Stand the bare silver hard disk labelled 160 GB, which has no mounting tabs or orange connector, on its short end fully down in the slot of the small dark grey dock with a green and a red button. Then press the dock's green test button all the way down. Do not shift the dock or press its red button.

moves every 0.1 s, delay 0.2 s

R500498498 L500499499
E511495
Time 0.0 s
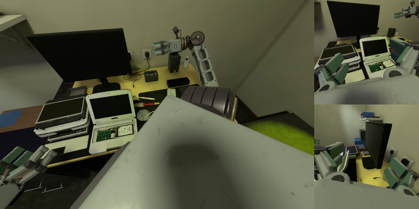C552 R496568397401515500504526596112e580616319 L401593270513515598595469492112e424617124 E442551

E535483
E565469
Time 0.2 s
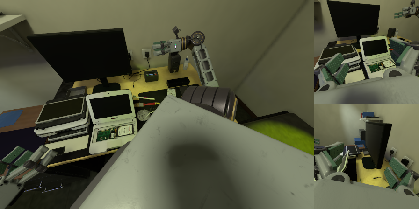C551 R497569396401515500504526596112e581616318 L401593271514515598595469491112e423617124 E442551

R501498499 E584460
E582462
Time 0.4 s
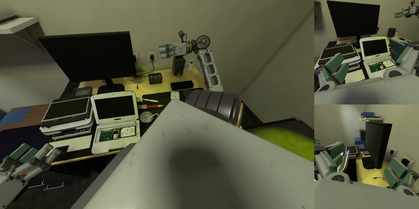C547 R523570394402515515519526595112e594618304 L409595285529515594592469477112e408619136 E451547

E558473
hold
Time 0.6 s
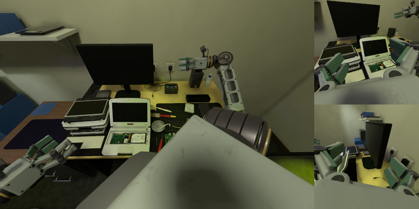C543 R548572388406515529532526591112e604620289 L419597296542515589588469464112e397621150 E459543

hold
hold
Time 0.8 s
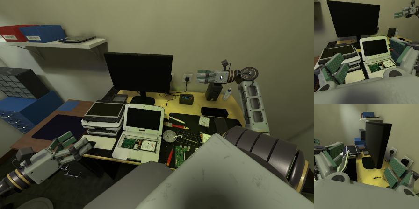C541 R563573383409515538541526587112e610621278 L426598303550515585584469456112e390622159 E465540

hold
hold
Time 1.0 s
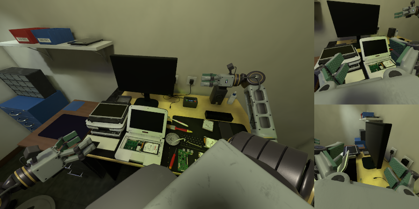C540 R565573382409515539542526587112e611621277 L427598304552515584584469455112e389622161 E466540

hold
R503506498501498498472
R508513497502495496500
R511518496503491493500
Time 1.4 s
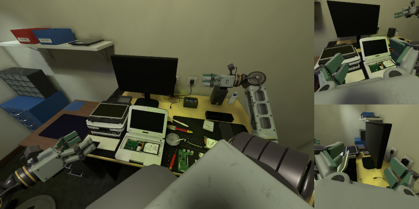C540 R565574382409515539542526587112e611621277 L427598304552515584584469455112e389622161 E466540

R512519495504487490500
R512519495504485489500
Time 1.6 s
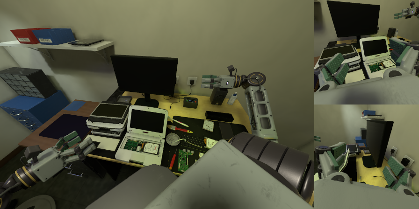C540 R567577381408518535539523589088e612620278 L427598304552515584584469455112e389622161 E466540

R511517496504484489500
R511517496505484489500
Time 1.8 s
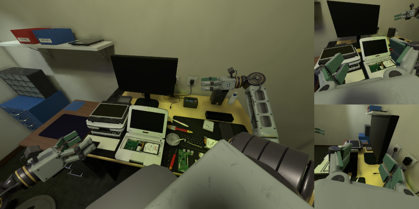C540 R570582380407525526531518594084e614617280 L427598304552515584584469455112e389622161 E466540

R512517495505484489500
R513518495505484489500e512479513
